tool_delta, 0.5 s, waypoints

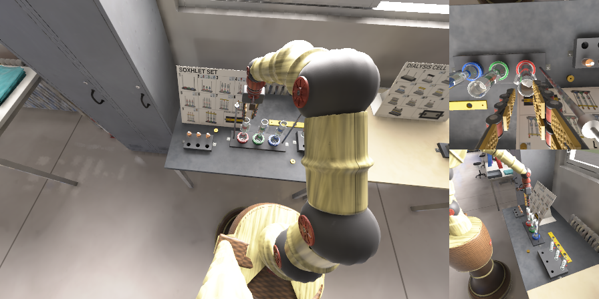R 124 731 527, 0 100 1, -100 0 10, 30. Base. Camera 1736, 0 91 42, 100 0 0

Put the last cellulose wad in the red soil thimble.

R515500497499501425500 B500500500
